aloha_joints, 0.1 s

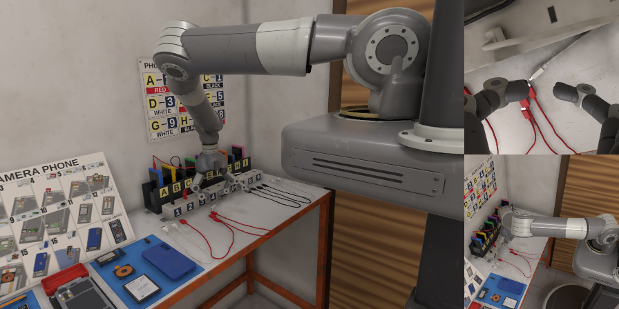R joints -26 83 -56 87 61 67 39, 640 -109 830, 0 0 -100, -38 -92 0, 27, tips 0 -27 158, 30 125 157, 0 24 160, -30 125 157. Torso joints 904. Base. Camera -108 535 1267, 68 -68 -27, -72 -70 -4
[-0.460, 1.444, -0.974, 1.522, 1.064, 1.161, 0.682, 0.18, 0.000, -0.027, 0.158, 0.030, 0.125, 0.157, 0.000, 0.024, 0.160, -0.030, 0.125, 0.157, 0.904, 0.000, 0.000, 0.000]

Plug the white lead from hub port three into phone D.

[-0.453, 1.466, -0.965, 1.505, 1.086, 1.146, 0.695, 0.18, 0.000, -0.027, 0.158, 0.030, 0.124, 0.158, 0.000, 0.024, 0.160, -0.030, 0.124, 0.158, 0.904, 0.000, 0.000, 0.000]
